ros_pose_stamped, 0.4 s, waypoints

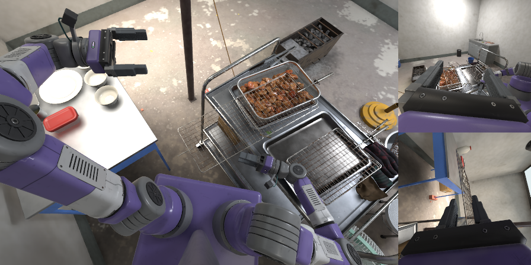R 305 -130 92, 18 98 -11, 5 11 99, 34. L 383 224 555, 27 -96 -7, -96 -26 -12, 94. Camera 28 11 928, 39 7 -92, 18 -98 0
right_pose: {position: {x: 0.3049, y: -0.1303, z: 0.0916}, orientation: {x: 0.079, y: 0.742, z: 0.664, w: 0.049}}
right_gripper: {position: 0.0344}
left_pose: {position: {x: 0.3833, y: 0.2236, z: 0.5545}, orientation: {x: 0.553, y: -0.478, z: 0.567, w: 0.378}}
left_gripper: {position: 0.0940}

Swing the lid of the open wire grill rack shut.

right_pose: {position: {x: 0.3126, y: -0.0913, z: 0.0871}, orientation: {x: 0.080, y: 0.743, z: 0.663, w: 0.049}}
left_pose: {position: {x: 0.3835, y: 0.2236, z: 0.5544}, orientation: {x: 0.553, y: -0.478, z: 0.567, w: 0.378}}
